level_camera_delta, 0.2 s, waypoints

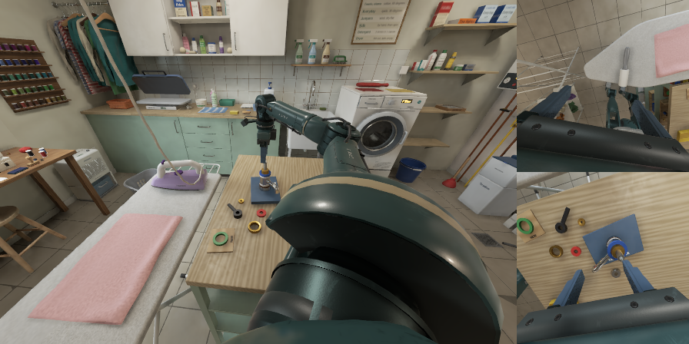R 24 341 646, -1 100 -1, 12 1 99, 70. L -515 138 -149, 0 100 0, 53 0 85, 110. Base. Head -58 33. Camera 566, 0 55 84, 100 0 0

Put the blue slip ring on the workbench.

R507496531501519499500 L500500500 B500500500
